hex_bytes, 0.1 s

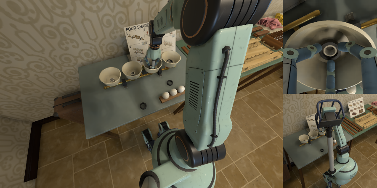R 78 513 510, 0 100 -1, 86 0 -51, 38, tips 0 -27 146, 25 11 146, -22 15 147. Base. Head -22 62. Camera 625, 0 88 47, 100 0 0

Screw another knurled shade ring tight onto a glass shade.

7FE8577128098096DAA8D8007E38058188088067D08167FE800800800800800
